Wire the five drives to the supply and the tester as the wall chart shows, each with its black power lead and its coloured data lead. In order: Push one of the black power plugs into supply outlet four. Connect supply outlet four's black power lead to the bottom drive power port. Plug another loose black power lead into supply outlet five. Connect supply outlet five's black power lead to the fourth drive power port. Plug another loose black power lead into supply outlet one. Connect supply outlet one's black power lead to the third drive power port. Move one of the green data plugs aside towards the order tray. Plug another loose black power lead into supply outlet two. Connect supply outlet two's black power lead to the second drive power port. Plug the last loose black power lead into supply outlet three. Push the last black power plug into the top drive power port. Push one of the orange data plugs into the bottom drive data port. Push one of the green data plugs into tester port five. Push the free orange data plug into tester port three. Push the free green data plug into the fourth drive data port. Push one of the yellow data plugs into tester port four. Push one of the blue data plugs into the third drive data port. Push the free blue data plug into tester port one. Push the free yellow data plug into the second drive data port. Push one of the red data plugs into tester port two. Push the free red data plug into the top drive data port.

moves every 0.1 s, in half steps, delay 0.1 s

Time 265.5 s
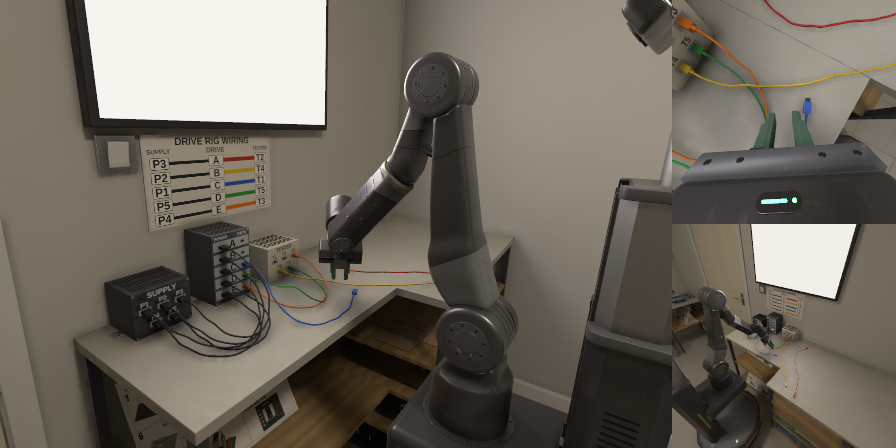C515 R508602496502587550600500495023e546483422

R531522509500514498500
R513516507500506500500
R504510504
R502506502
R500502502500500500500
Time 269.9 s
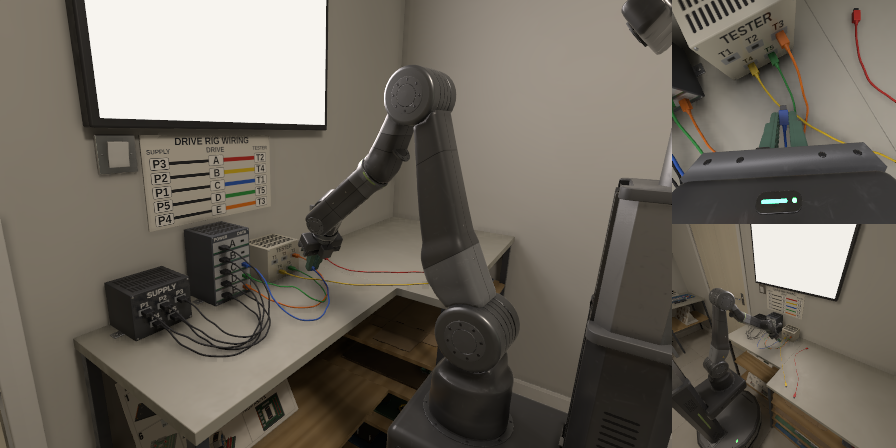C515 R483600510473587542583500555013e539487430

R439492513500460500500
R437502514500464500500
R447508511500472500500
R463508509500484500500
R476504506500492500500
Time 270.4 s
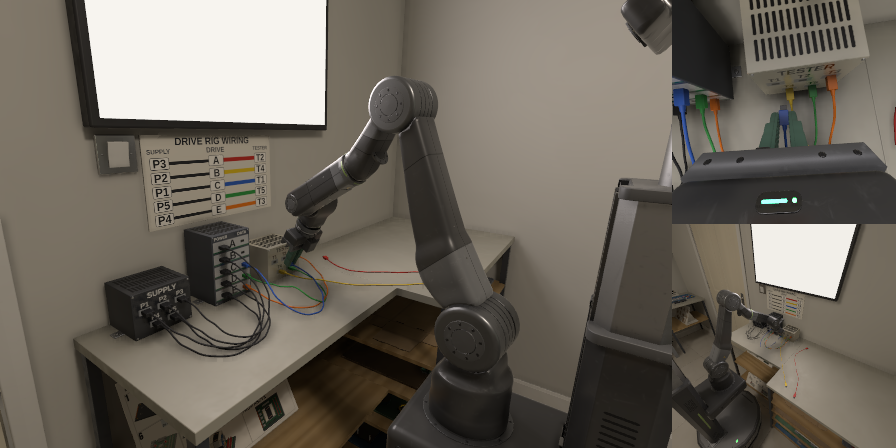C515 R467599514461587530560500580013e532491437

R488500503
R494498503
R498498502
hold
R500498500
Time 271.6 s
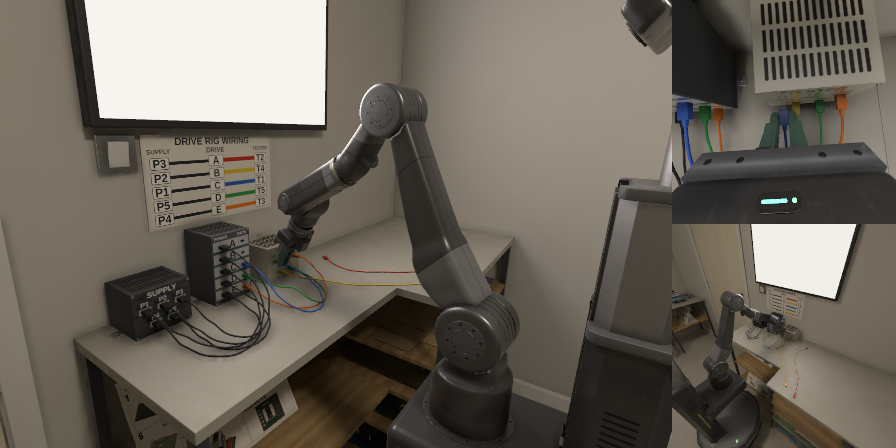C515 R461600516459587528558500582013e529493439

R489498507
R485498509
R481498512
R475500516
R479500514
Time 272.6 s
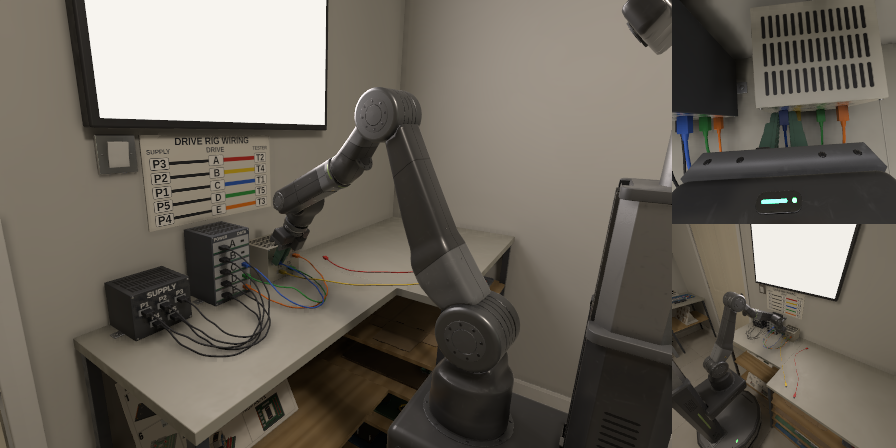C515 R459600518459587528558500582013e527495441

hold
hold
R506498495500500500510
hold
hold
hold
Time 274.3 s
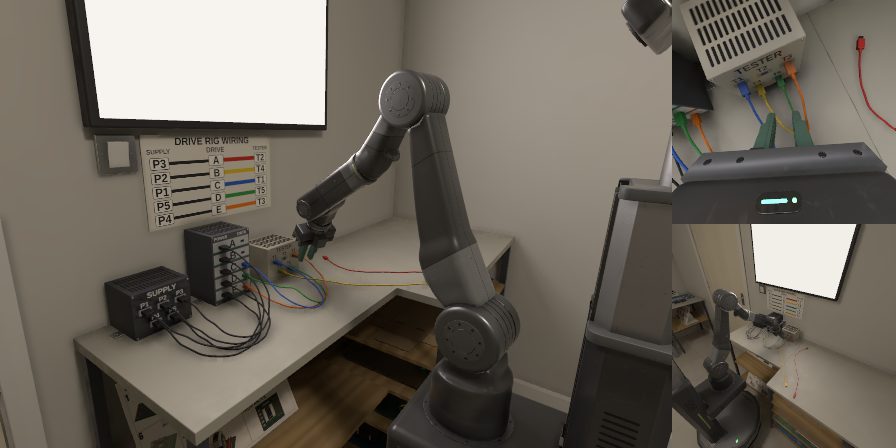C515 R482596517473587542584500554023e538488433

R595506502502554500500
R595506504500554500500
R593506504500554500500
R595508504500552500500
R595506502500552500500
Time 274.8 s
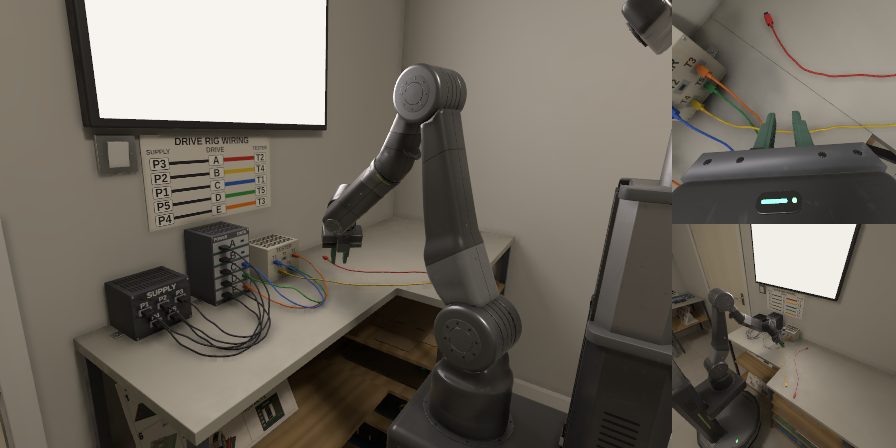C515 R507598518497587550600500507023e544486431

R595506502500554500500
R593506502500554500500
R593508504500554498500
R593506504500554498500
R593506502500552500500
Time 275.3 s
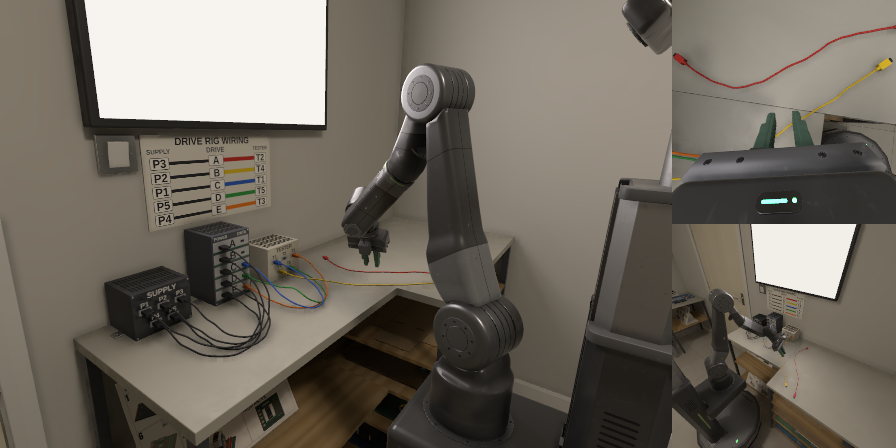C515 R533600518521587545591500458023e548486433

R595506502500552500500
R595508502500554498500
R593508502500554498500
R593506502500552500500
R593506502500552500500
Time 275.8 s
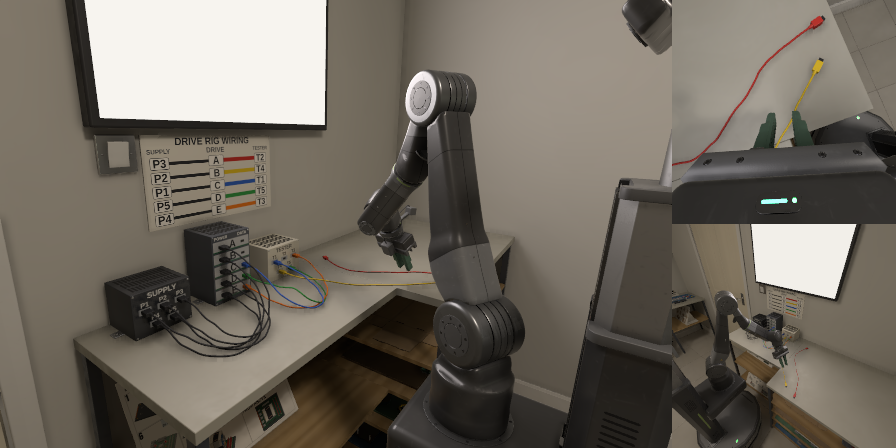C515 R558603519540587529559500419023e551487440

R587508503500548498500
R577510503500542498500
R562512503500532498500
R542514500500520500500
R524514500502510500500
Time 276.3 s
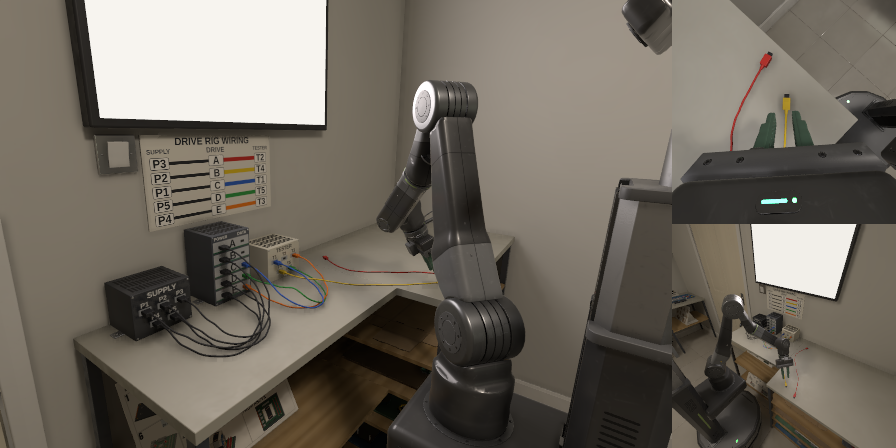C515 R580605520548587510522499402023e556490449

R512510499502504498500
R506506497
R502504498500500500500
hold
hold
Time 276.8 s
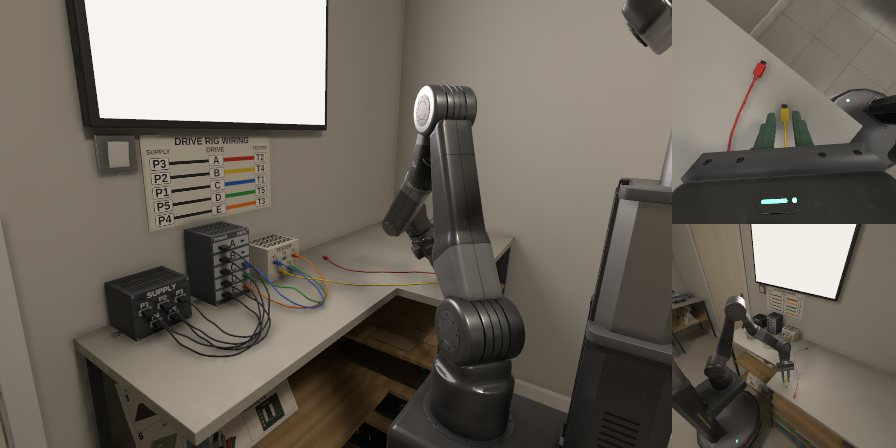C515 R584608520549587508517500401023e556492452

hold
hold
R502514500500502500500
R506526499500504500500
R506526497500504500500
R504518498
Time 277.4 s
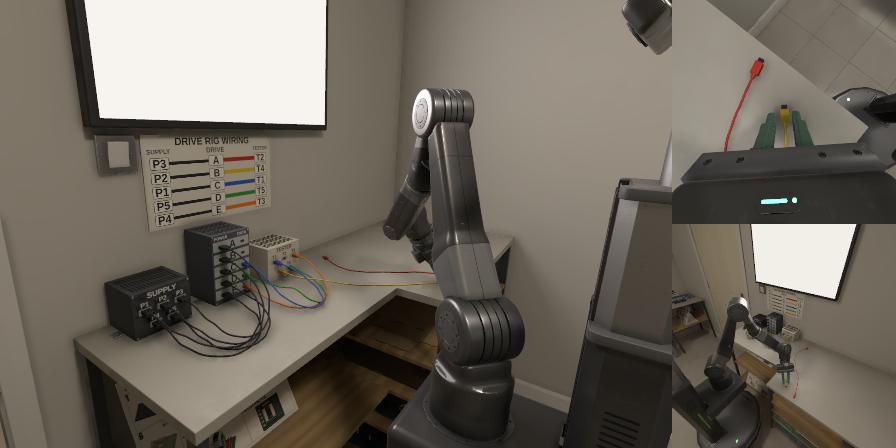C515 R585612521549587507515500401023e556493455

R502512498500502500500
R502506498
R500502498
hold
hold
R500500498500500500477
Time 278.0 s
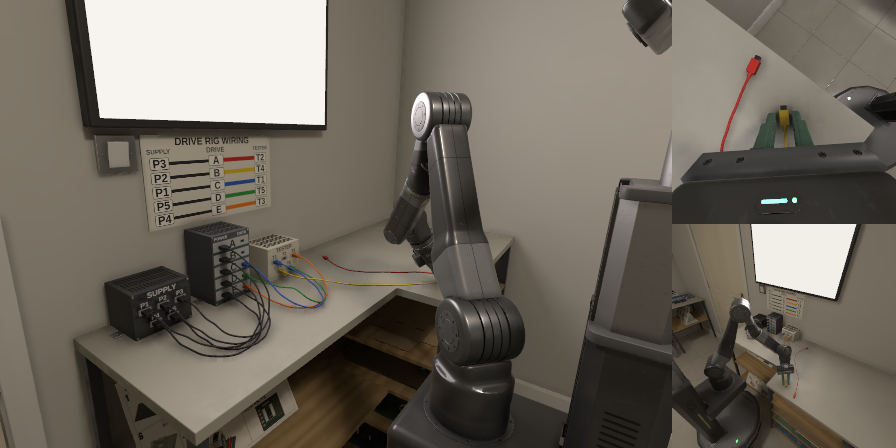C515 R585615520549587506514500401023e556494457

hold
hold
hold
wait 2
R496488496
R489470493500496500500
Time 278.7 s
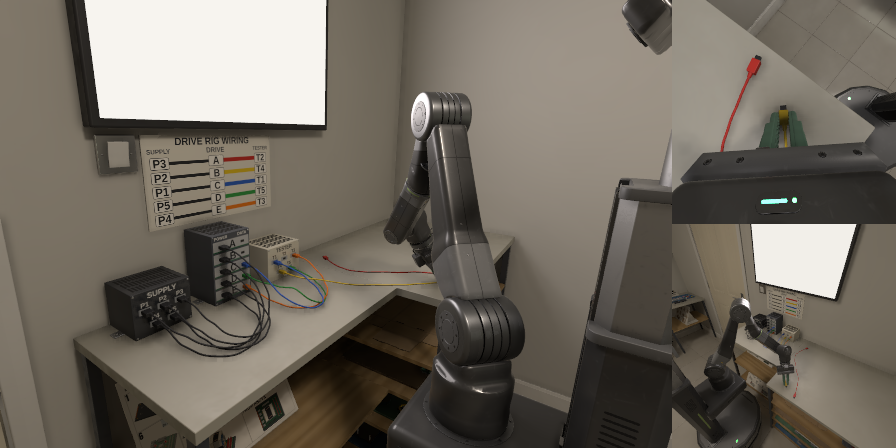C515 R585614520549587506514499401013e556494458

R469458489502484500500
R440462483500470500500
R414468477500460500500
R397474473500452500500
R393476471500448500500
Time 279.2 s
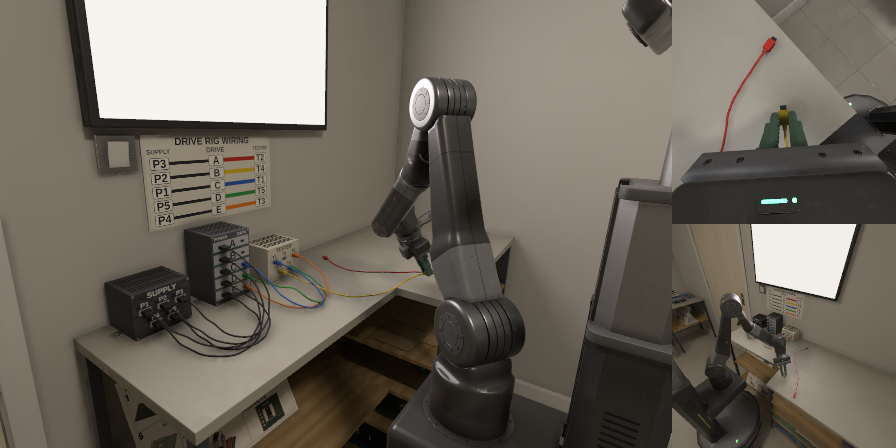C515 R570605517547586519537500407013e553489446

R391476471500446502500
R389476469498446502500
R389478469498446502500
R389478471500446502500
R391476471500446502500
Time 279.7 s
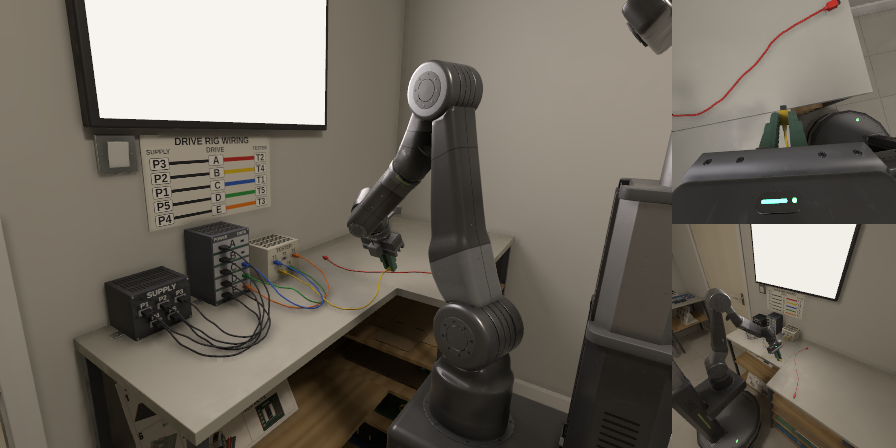C515 R540599509532587538578500437013e550484430

R389476471500446500500
R389476471500446500500
R389478471498446500500
R389476471498446502500
R389476473500446502500
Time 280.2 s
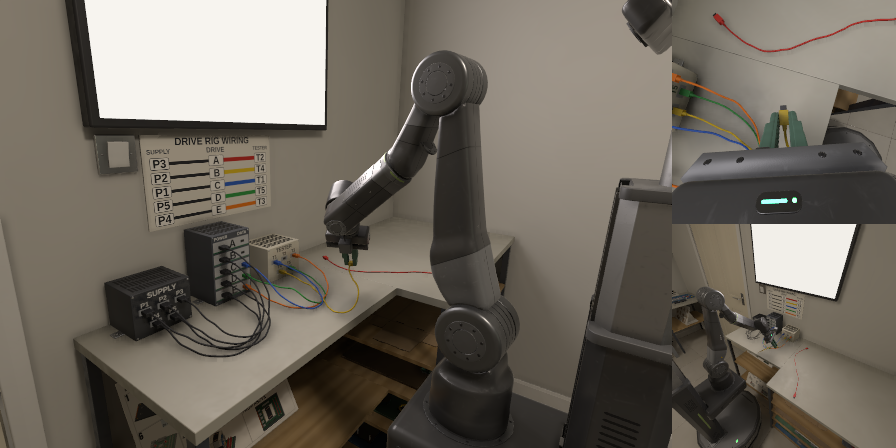C515 R511593502510587549598499482013e549483421

R389476473500446502500
R389478471498448500500
R389478471498448500500
R389476471500446502500
R391476473500446502500
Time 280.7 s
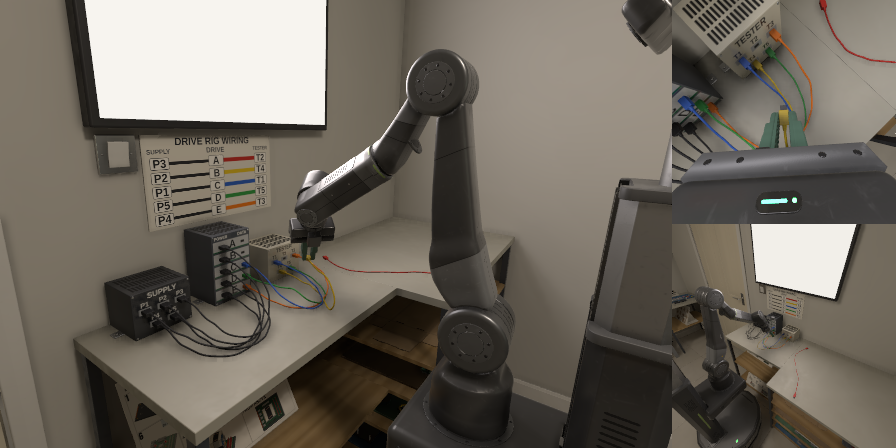C515 R481587494485587547595499531013e546483418

R393478473500446502500
R395482475498446500500
R408488482500450500500
R429500492500456500500
R452508500500466502500
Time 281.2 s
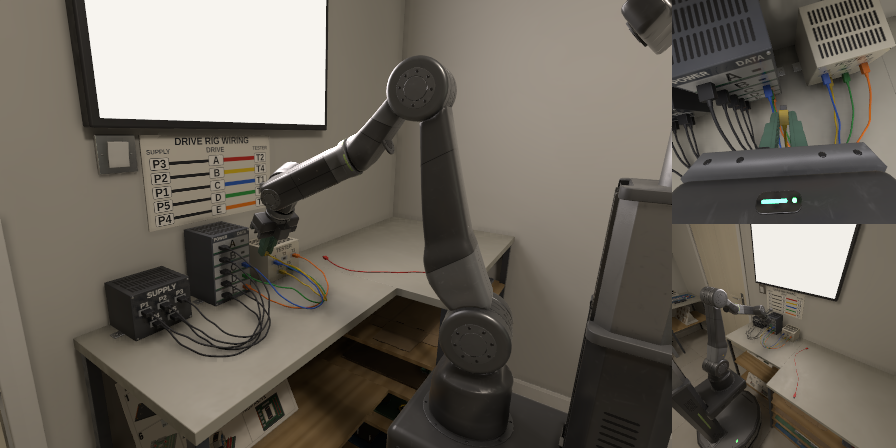C515 R453583489465587535570499572013e538485419

R468508507500478502500
R478506506500488500500
R486500505500494500500
R494500505
R498498502
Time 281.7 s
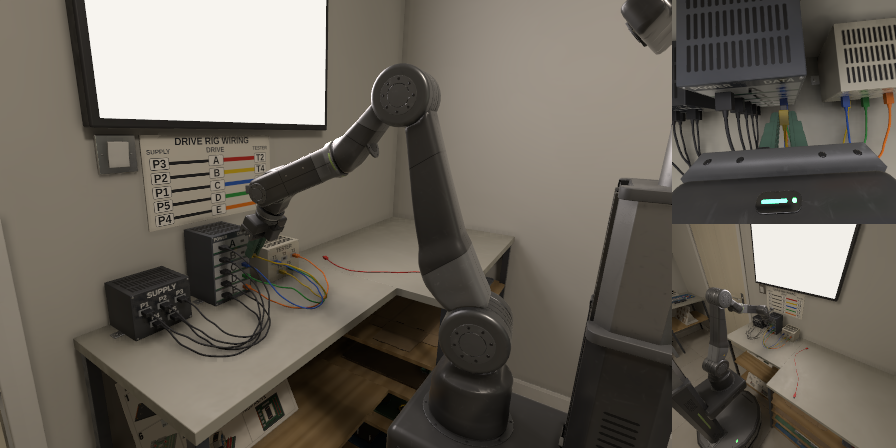C515 R446584490460587529558500582013e532488423

hold
R502498500
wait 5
R504498498
hold
hold
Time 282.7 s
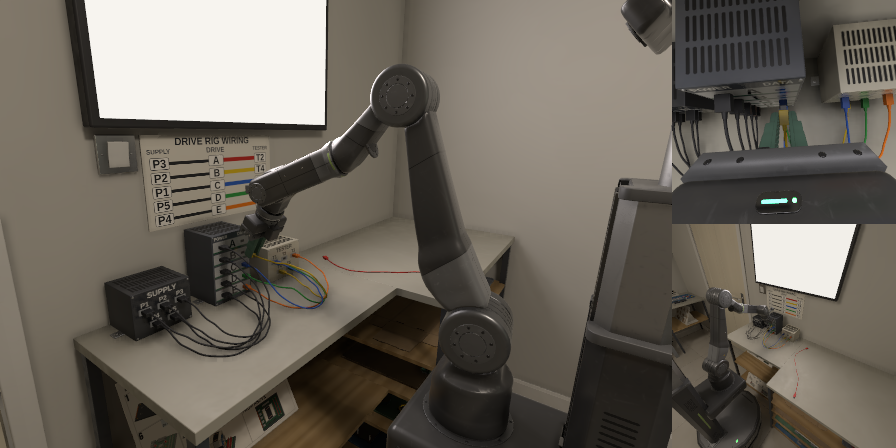C515 R446585490460587529558500582013e532488423

hold
R492498505
R487498509
R487500511
R489498509
R489498509
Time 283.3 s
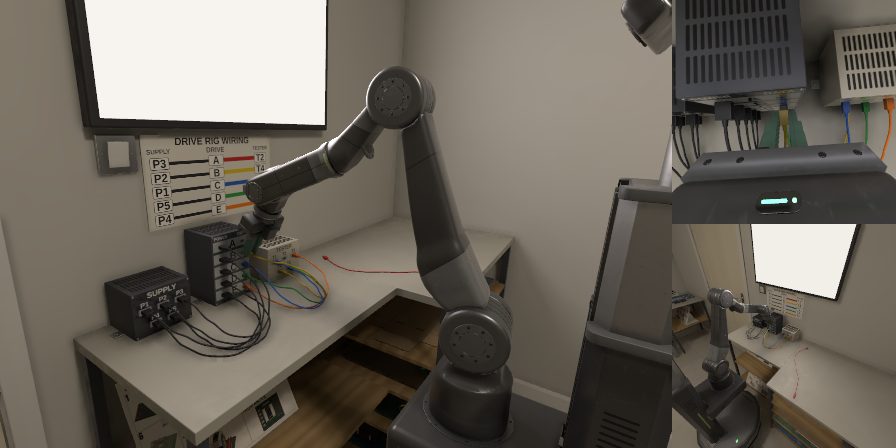C515 R443584492460587529558500582013e530489424

R487498509
R483498512500500502500
R479500516
R483500514
R487498509
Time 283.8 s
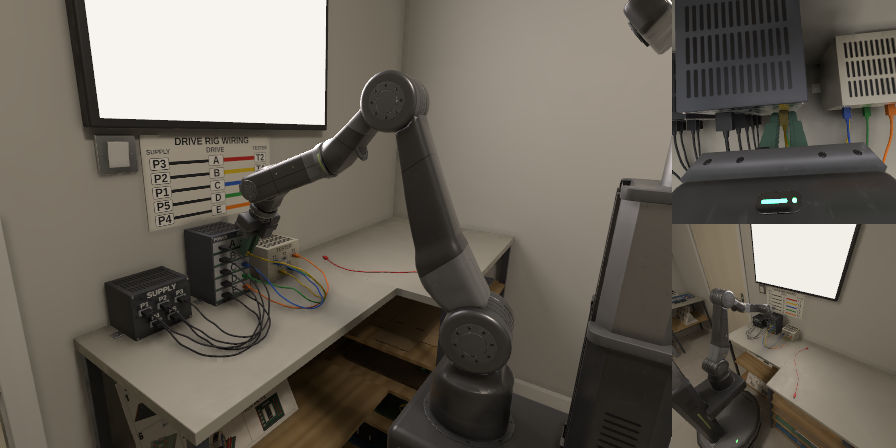C515 R441584493461588528558500582013e527490426

R496500502
R506500495
R508498495
R508498495
hold
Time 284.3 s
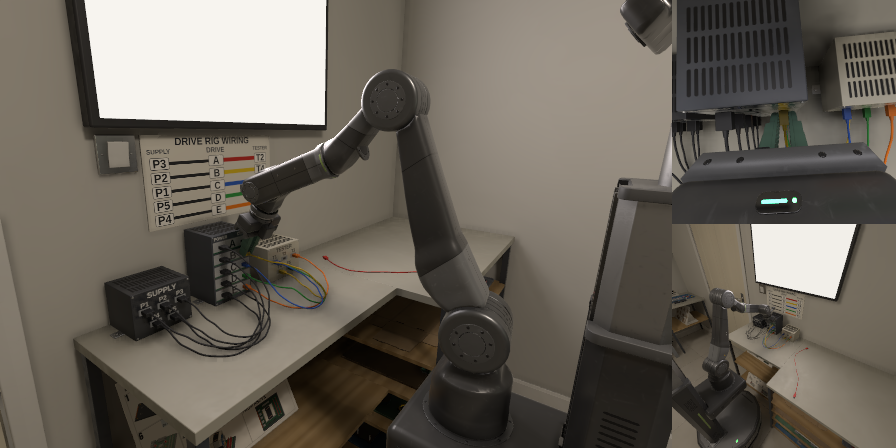C515 R441584493459586529558500582013e528489425

hold
R504498498500500500500
hold
hold
R504498498
R504498498500500500510
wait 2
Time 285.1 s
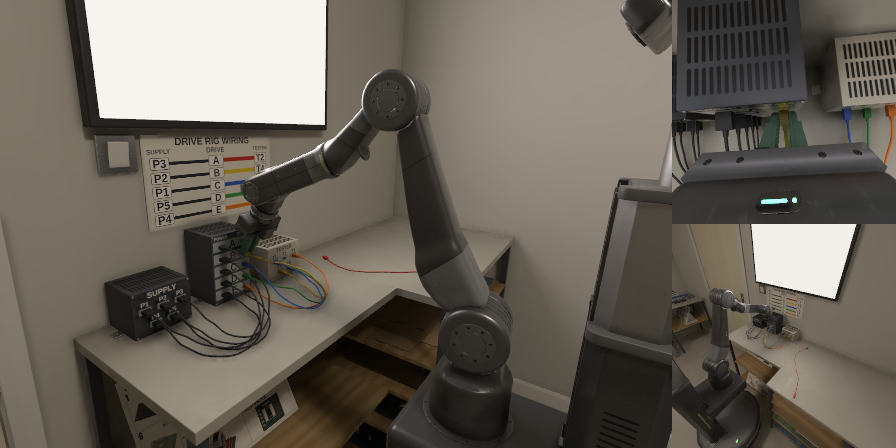C515 R441584493459586529558500582013e528489425

hold
R508492497
R520478496498500498500
R536474501498504498500
R552488522500508500500
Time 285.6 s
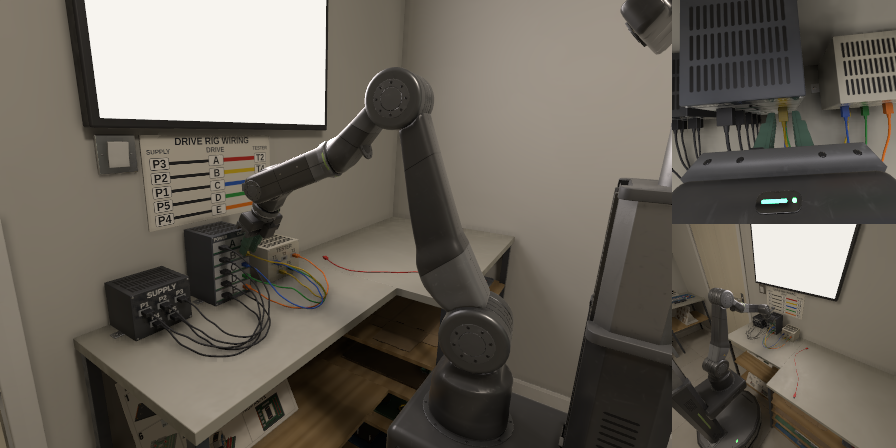C515 R443583493459587529558500582023e530488424

R566506544500510500500
R578520564500514500500
R583526575500518500500
R585528579502518500500
R581530581502518500500
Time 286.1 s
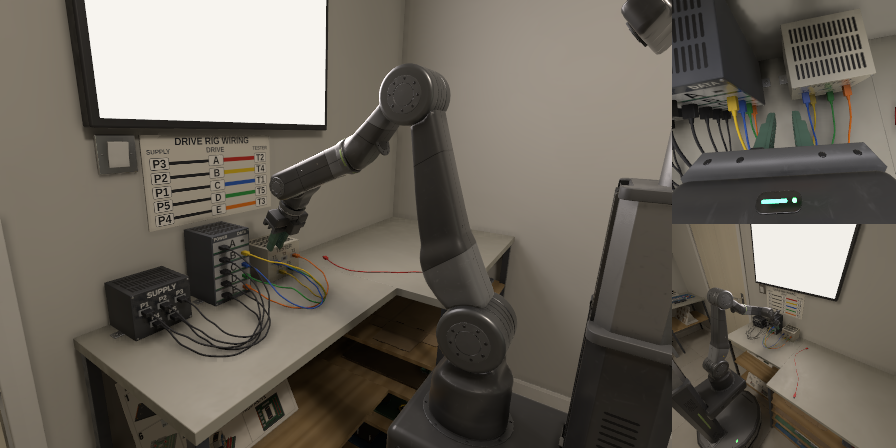C515 R461585506463587533567501575023e537487427

R576532586500518498500
R570530592500520498500
R562530595500520500500
R557530599502518500500
R549530604502518500500
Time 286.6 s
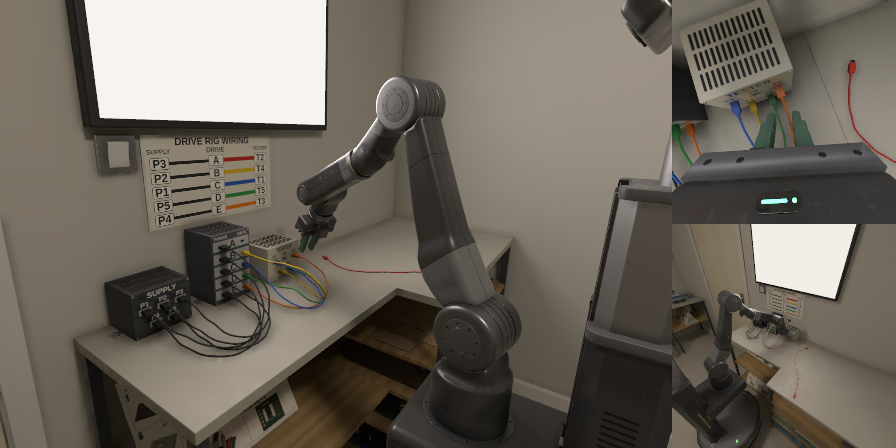C515 R481593530469587538578501562023e536491440

R543528605502518500500
R539528605500518500500
R535528601500516500500
R528528588502514500500
R520524569502512500500
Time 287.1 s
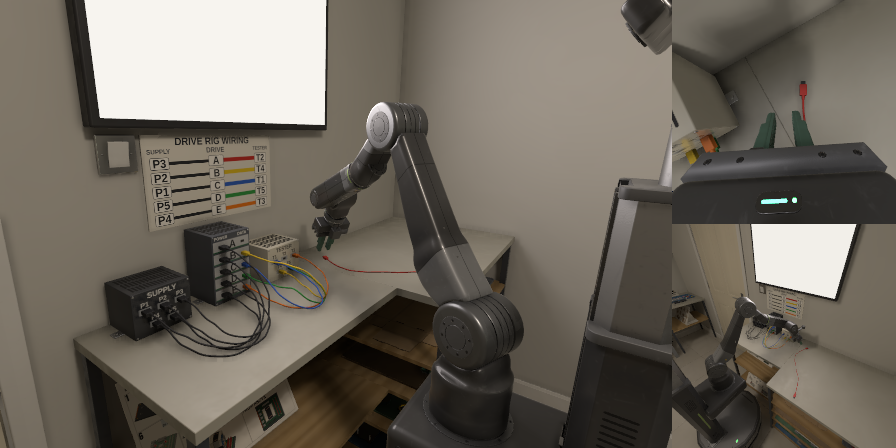C515 R493602559476587543587501549023e533501460

R512520545502508500500
R504518526
R499512510
R498506502
R500502500
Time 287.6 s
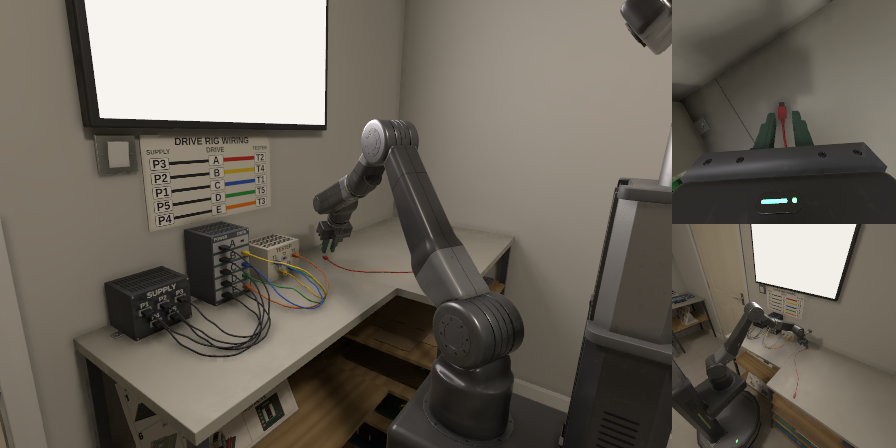C515 R495608570478587545590500543023e532508469

hold
hold
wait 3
R496498496
hold
hold
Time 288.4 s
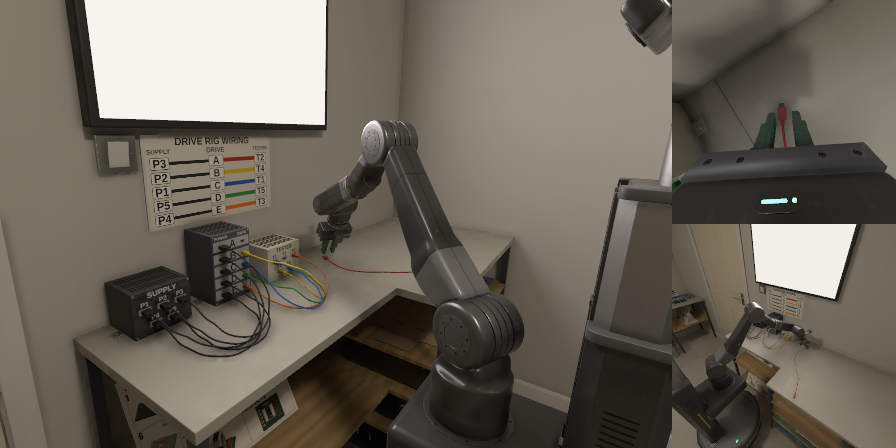C515 R495608571478587545590500543023e531509469

hold
R496512500
R492524503500498500500
R492524503
R496516502
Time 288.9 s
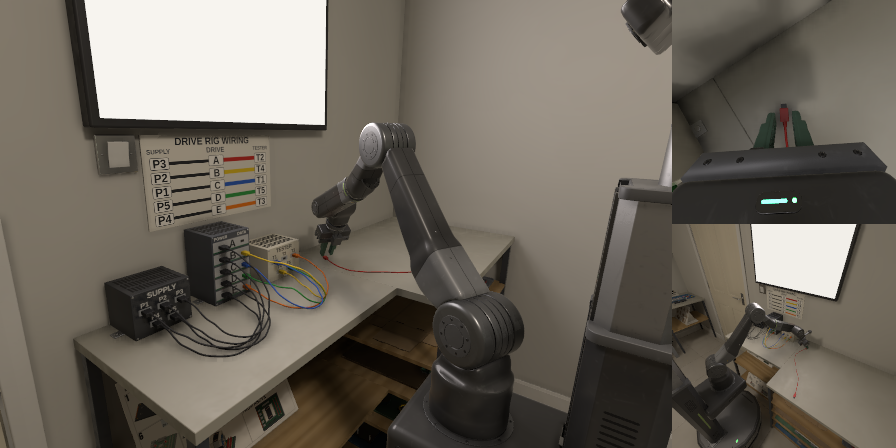C515 R494611571478587545590500544023e530511470

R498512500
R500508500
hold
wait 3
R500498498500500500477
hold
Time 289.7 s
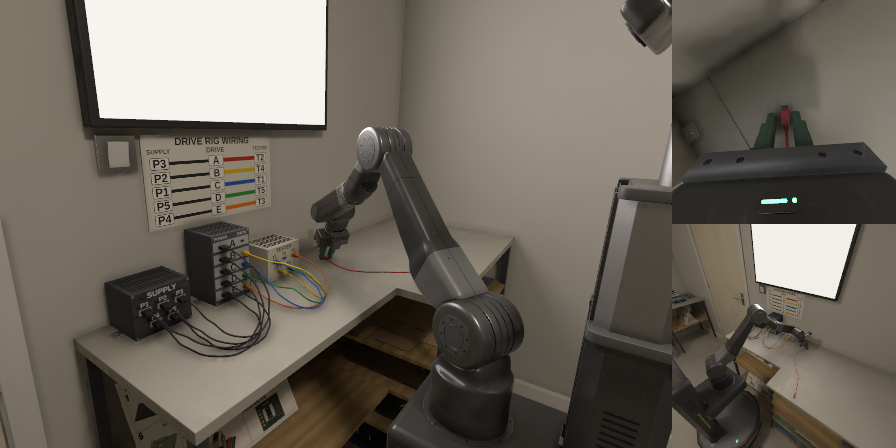C515 R493615572478587545590500544023e529512472

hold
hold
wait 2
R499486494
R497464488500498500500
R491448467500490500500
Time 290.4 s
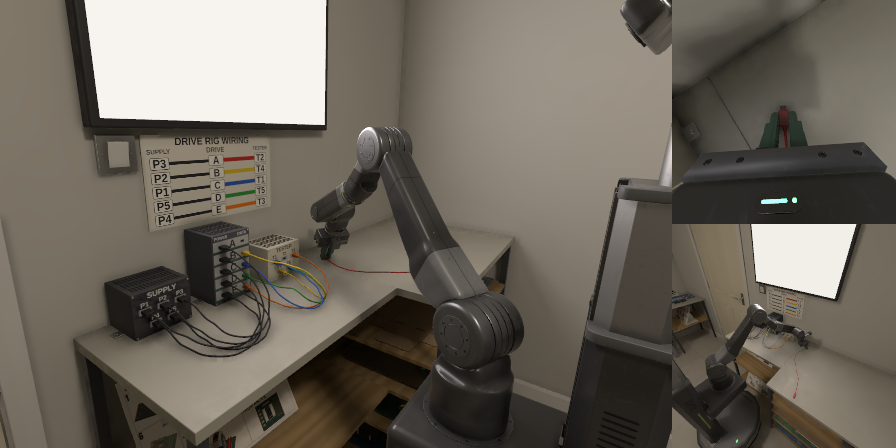C515 R493614572478587545590500544013e529512472

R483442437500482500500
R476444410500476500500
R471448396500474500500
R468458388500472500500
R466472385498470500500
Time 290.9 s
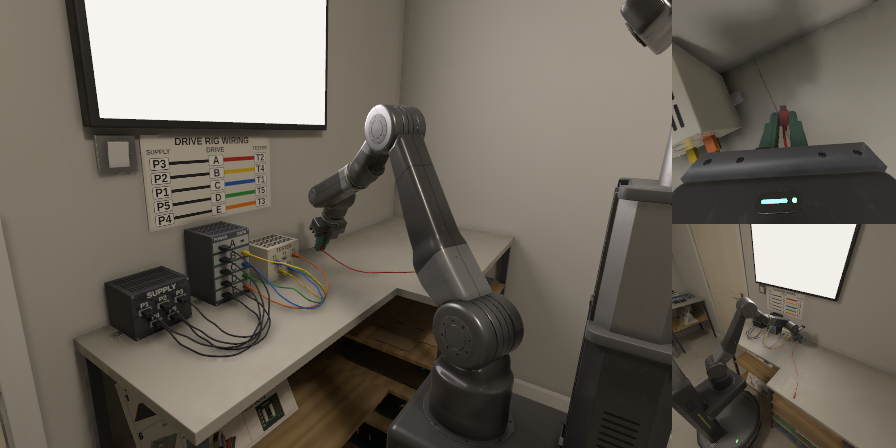C515 R488600554471586541581500559013e533500457

R466488385498470500500
R466500389500472500500
R464508409500476500500
R461512441498480500500
R462514473498486500500
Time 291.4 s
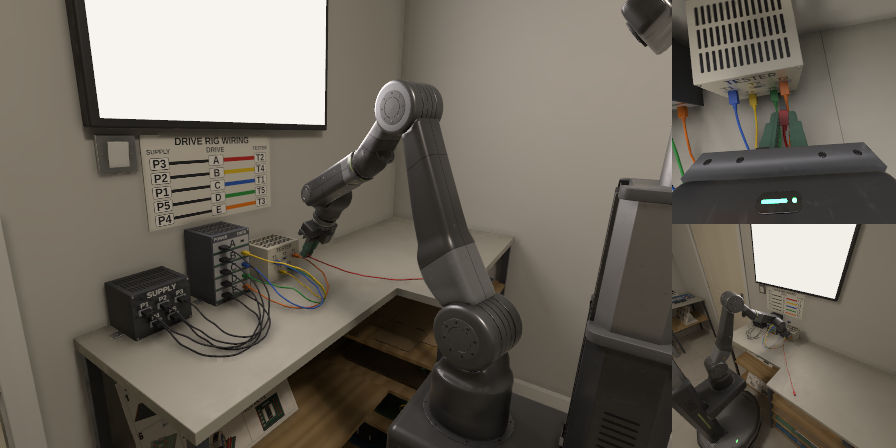C515 R478597525462587532563499577013e536491441

R465512495500492500500
R474508506
R483502508
R492498503
R498498500
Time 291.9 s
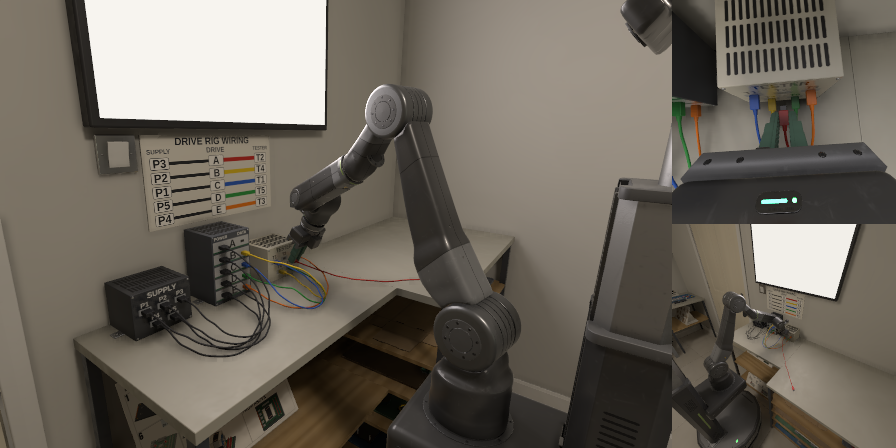C515 R470600523460587529558500582013e532493443

R498498500
hold
hold
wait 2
R502498500
hold
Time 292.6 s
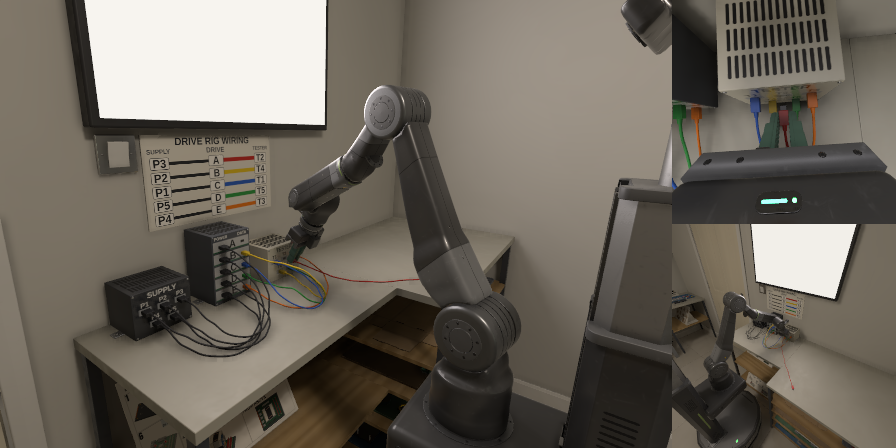C515 R469600524460587529558500582013e531493443

R502498500
hold
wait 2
R492500505
R485500509
R483500510500498500500
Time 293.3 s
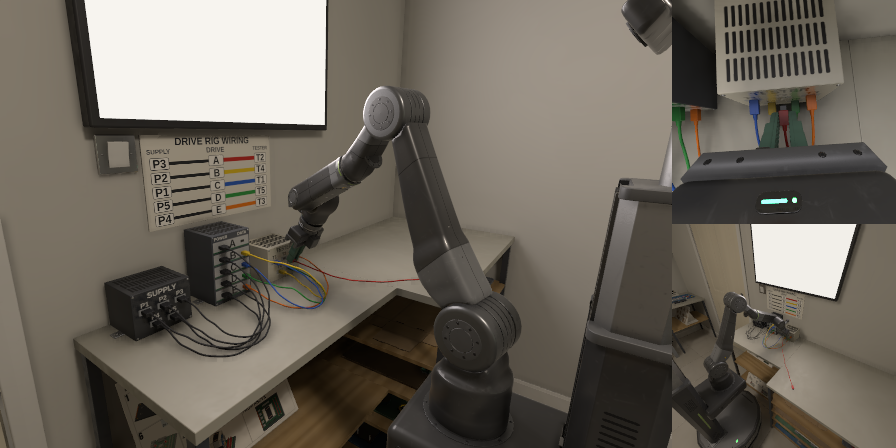C515 R468600525460587529558500582013e531494443

R489498507
R489498507
R485498509
R481498512
R479498514
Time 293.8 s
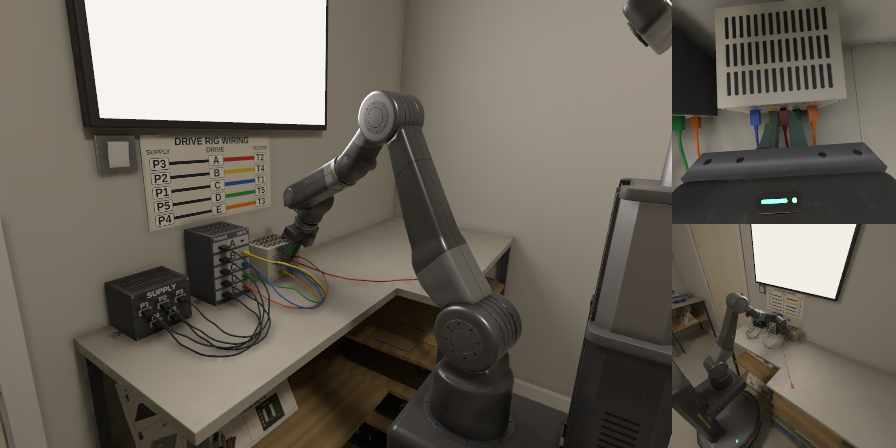C515 R465600527460587528557500582013e529496446

R483498512
R485498511
R494498505
R504498498505500506500
R506498495
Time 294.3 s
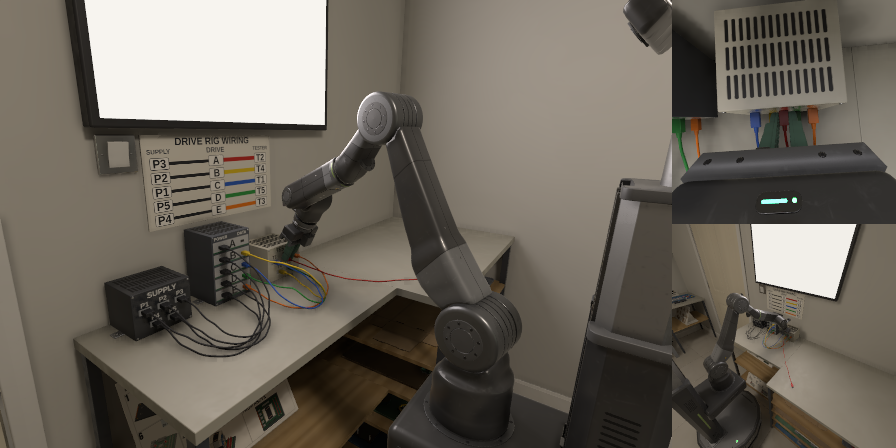C515 R465600527461588528557500582013e528496446

R506498495
hold
hold
R504498496500500500510
hold
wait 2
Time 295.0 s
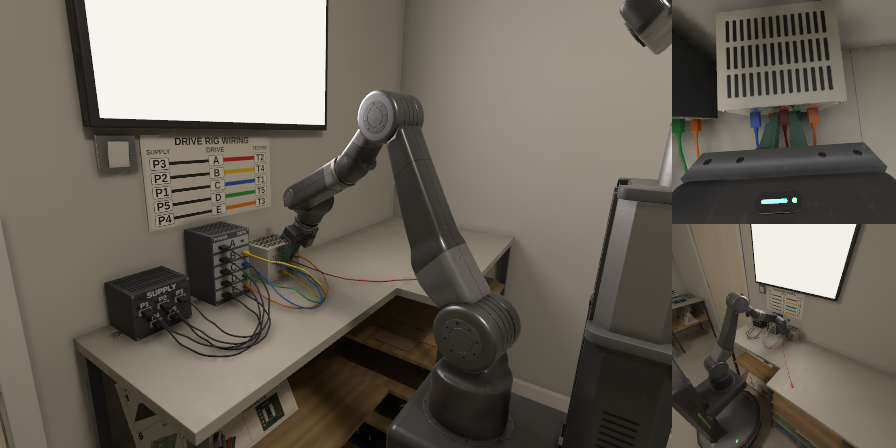C515 R465600527459586529558500582013e529496445

hold
hold
R510490495500502500500
R521474490500504500500
R541468490500514500500
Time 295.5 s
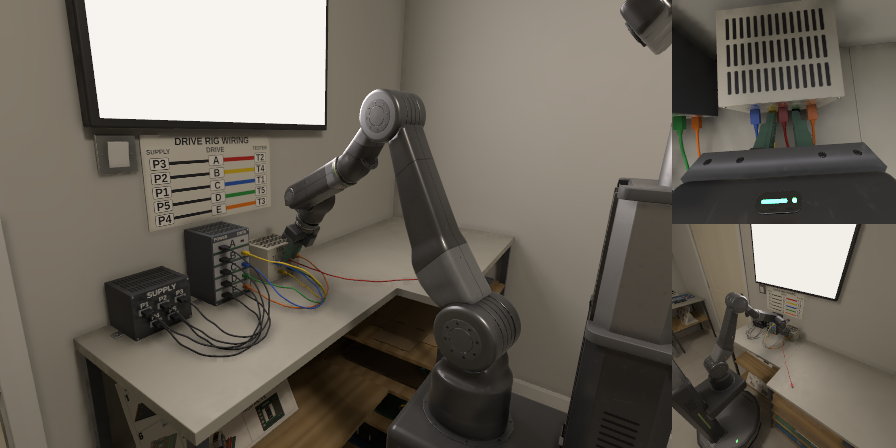C515 R466599526459587529558500581023e530495445

R560480495500528500500
R574494500500540500500
R584502501500548500500
R589504502500552500500
R591506504500554500500
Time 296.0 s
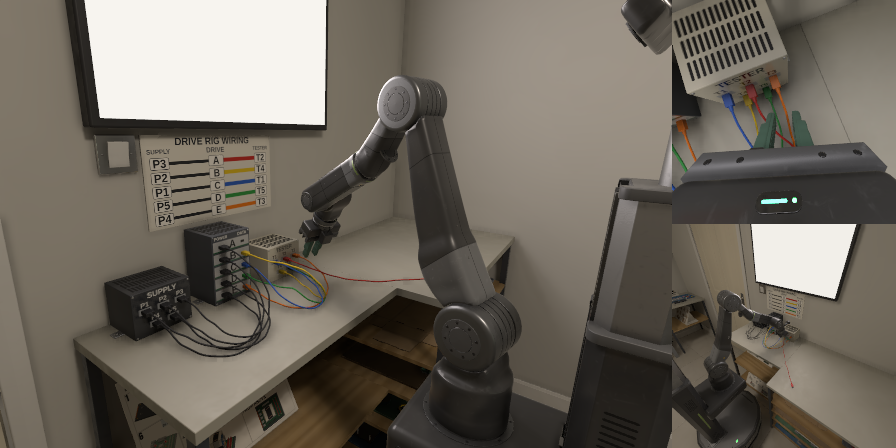C515 R485596525471587540581500558023e537490438

R591506504500554500500
R591508504500554500500
R591506504500554500500
R591506504500554498500
R591506504500554498500
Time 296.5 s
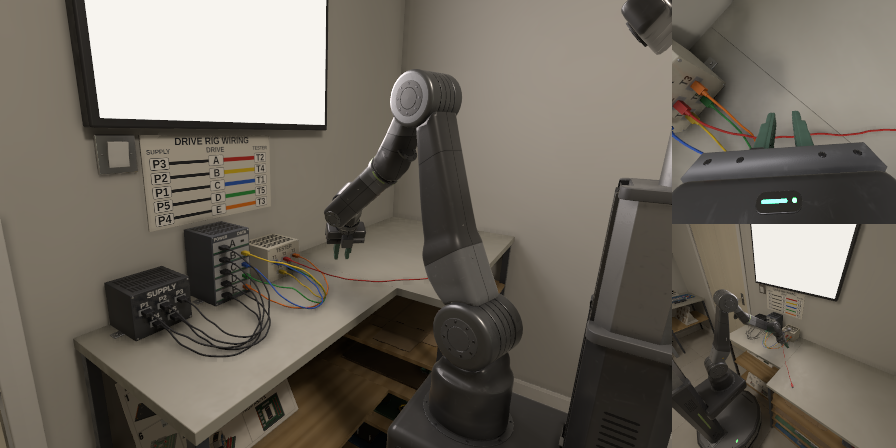C515 R509598527494587549599500512023e543487436

R591506504502552500500
R591506504502552500500
R591506502500554500500
R589506502500554500500
R589508504500554500500
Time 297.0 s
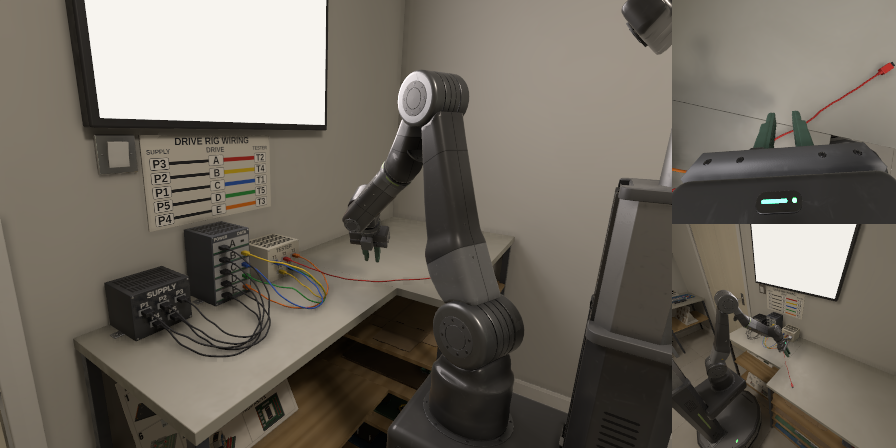C515 R534600528518587546593500463023e547487438

R591508504500552498500
R591506504500552498500
R589504504500554500500
R589506502500554500500
R589506502500552498500
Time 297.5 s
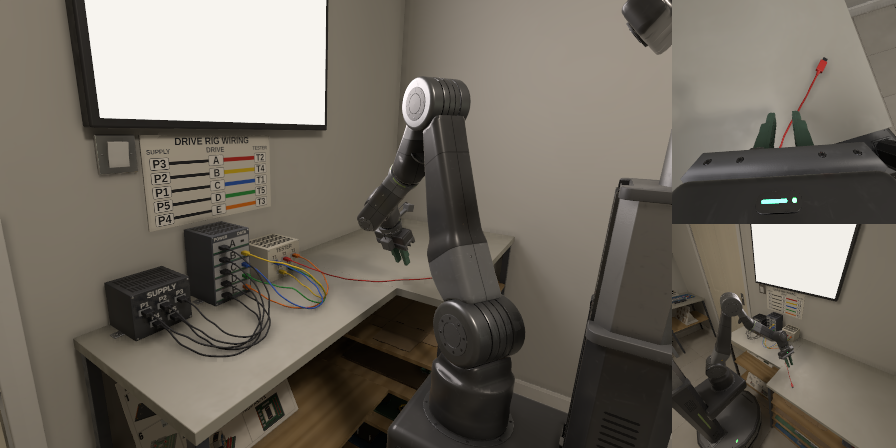C515 R558602529538587531564500423023e550489444

R589506504500552498500
R585508505500548500500
R577508503500542500500
R560512501500532498500
R540516501502520498500
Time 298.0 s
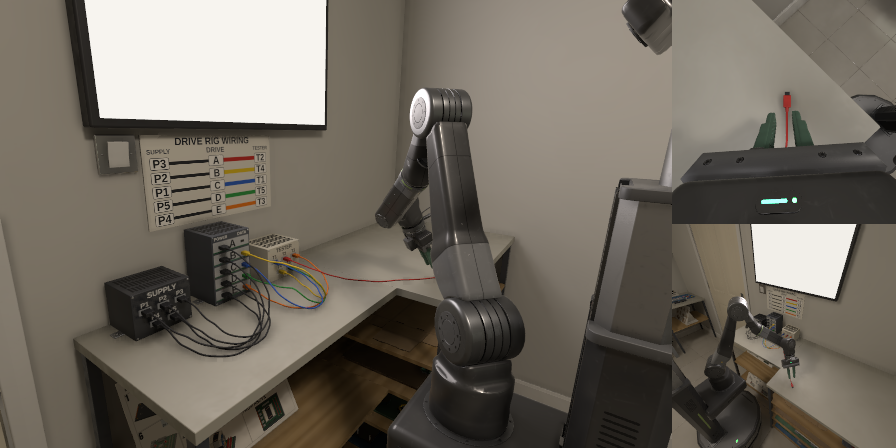C515 R581605531548587512525500403023e555493454

R522514500502510500500
R510510499500504500500
R506506499
R504504500
hold
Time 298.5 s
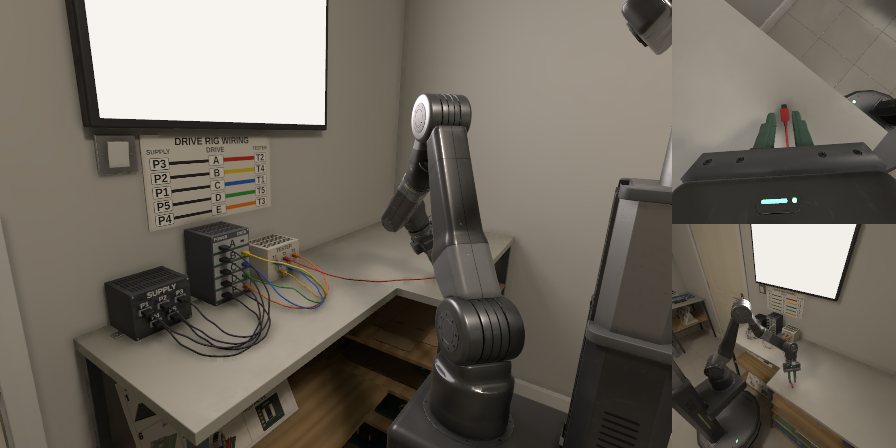C515 R585608531549587508518499402023e557495459

hold
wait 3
R498498496
hold
hold
R500500498
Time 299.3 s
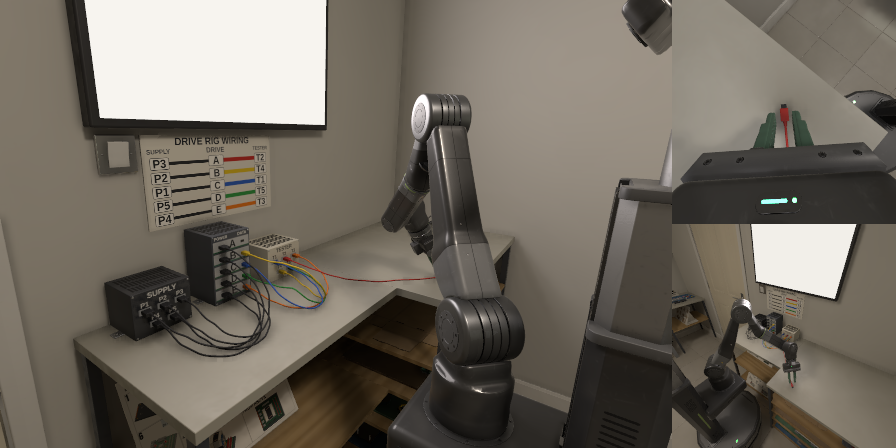C515 R585608531549587508518500402023e557495459

hold
R500502498
R504512498
R506524499500498500500
R506524499
R504518498
